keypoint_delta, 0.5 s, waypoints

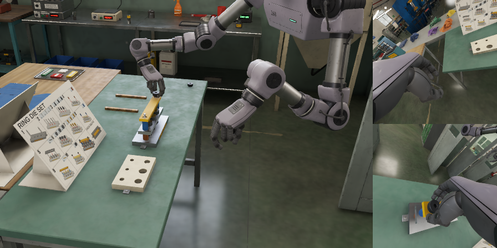R -134 711 1602, 0 100 0, 72 1 -69, 40, tips 15 20 124, 23 74 125, 5 74 126, -11 40 66, -27 38 59. L 128 555 904, 0 100 0, 94 0 35, 36, tips 15 -21 124, 23 -72 125, 5 -72 126, -11 -40 66, -27 -37 59. Base. Camera 869, 1 48 88, 100 -2 0

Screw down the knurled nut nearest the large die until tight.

R501501500538499491463499507t500508500i500495500m500494500r500500500l500500500 L500500500504500501496500498t500500500i500501500m500500500r500500500l500500500 B500500500
